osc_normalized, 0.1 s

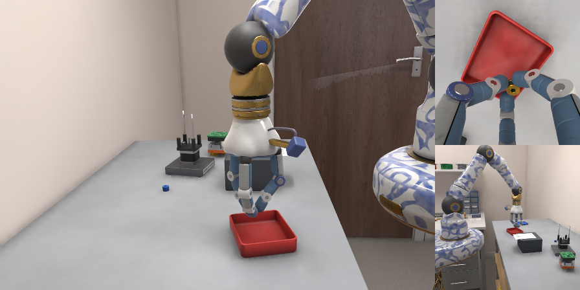R 500 46 61, -1 1 -100, 99 -11 -1, 11, tips 0 -8 146, 14 7 146, -15 8 146. Base. Camera 699 593 322, -24 -94 -26, -97 26 -4

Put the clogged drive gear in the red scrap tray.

[-0.001, 0.000, -0.067, 0.000, 0.000, 0.000, 0.90, 0.000, 0.000, 0.000, 0.000, 0.000, 0.000, 0.000, 0.000, 0.000, 0.000, 0.000, 0.000]
